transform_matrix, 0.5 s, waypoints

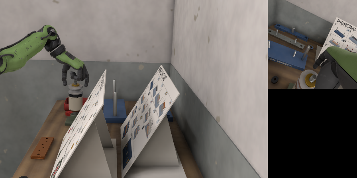R 476 -378 168, 13 7 -99, 47 -88 0, 48, tips 15 4 124, 14 89 125, 7 44 74, -10 40 66. Base. Camera -557 -1371 518, 80 55 -25, 57 -82 3
matrix: 0.871 0.475 0.127 0.476 0.469 -0.880 0.073 -0.378 0.146 -0.004 -0.989 0.168; gripper: 0.048; thumb: 0.015 0.004 0.124; index: 0.014 0.089 0.125; middle: 0.007 0.044 0.074; ring: -0.010 0.040 0.066
base: 0.000 0.000 0.000

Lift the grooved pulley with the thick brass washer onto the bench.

matrix: 0.865 0.487 0.126 0.476 0.481 -0.874 0.073 -0.378 0.145 -0.003 -0.989 0.160; gripper: 0.038; thumb: 0.015 0.012 0.124; index: 0.014 0.079 0.125; middle: 0.007 0.044 0.073
